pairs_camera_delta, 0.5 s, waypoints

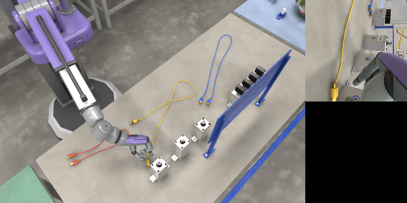R -24 231 1035, 42 87 26, 83 -49 28, 9, tips 15 28 122, 15 67 123, 6 36 87, -8 32 78, -18 32 70. Base. Camera 1053, -4 -52 -85

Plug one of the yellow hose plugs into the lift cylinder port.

position x=-11 y=-38 z=+10 rotation rx=-0.7 ry=+13.5 rz=+21.7 grip=+1 thumb thumb_x=-1 thumb_y=+0 thumb_z=+0 index index_x=+0 index_y=+0 index_z=+0 middle middle_x=+0 middle_y=+0 middle_z=+0 ring ring_x=+0 ring_y=+0 ring_z=+0 little little_x=+0 little_y=+0 little_z=+1 | base forward=+0 left=+0 turn_left=+0.0
